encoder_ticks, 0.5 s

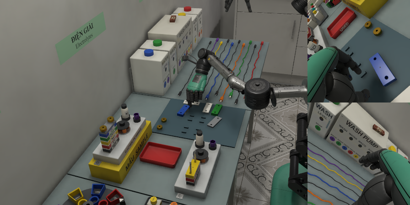R joints 130 62 -75 96 -93 97 -147, 519 -297 339, 0 0 -100, 100 0 0, 96, tips 15 -12 123, 21 106 124, 4 106 125, -13 107 122, -28 104 102. L joints 95 20 -77 68 46 -116 114, 636 181 62, 0 1 -100, -22 -98 -1, 20, tips 15 -23 124, 15 -71 126, 6 -43 74, -10 -40 66, -21 -39 60. Torso joints 183. Base. Camera 292 1412 929, 34 -76 -56, -93 -35 -8
3526,2753,1190,3139,985,3156,378,96,15,-12,123,21,106,124,4,106,125,-13,107,122,-28,104,102,3131,2280,1167,2821,2572,731,3340,20,15,-23,124,15,-71,126,6,-43,74,-10,-40,66,-21,-39,60,183,0,0,2048

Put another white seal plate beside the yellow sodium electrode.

3525,2753,1190,3140,985,3155,379,96,15,-12,123,21,106,124,4,106,125,-13,107,122,-28,104,102,3156,2035,1134,2466,2595,758,3407,20,15,-22,125,15,-72,126,6,-43,75,-10,-40,66,-21,-39,59,184,0,0,2048
